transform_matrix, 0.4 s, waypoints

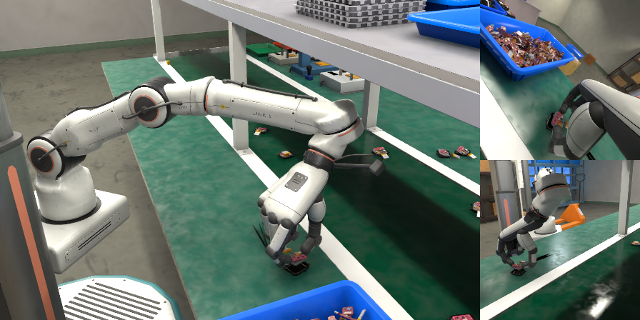R -19 -687 773, -3 2 -100, -90 43 3, 18, tips 24 38 155, 25 92 157, 9 63 91, -14 60 82, -31 59 74. Camera -763 -921 1363, 82 38 -43, 41 -91 -3
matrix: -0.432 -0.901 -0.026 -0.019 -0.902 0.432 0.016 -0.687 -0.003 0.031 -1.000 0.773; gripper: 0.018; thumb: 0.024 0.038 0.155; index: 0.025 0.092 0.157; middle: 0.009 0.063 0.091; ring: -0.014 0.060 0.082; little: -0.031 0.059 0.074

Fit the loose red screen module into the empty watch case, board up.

matrix: -0.431 -0.902 -0.027 -0.020 -0.902 0.431 0.010 -0.689 0.002 0.029 -1.000 0.763; gripper: 0.003; thumb: 0.025 0.042 0.154; index: 0.026 0.087 0.155; middle: 0.009 0.062 0.092; ring: -0.014 0.060 0.081; little: -0.030 0.058 0.075
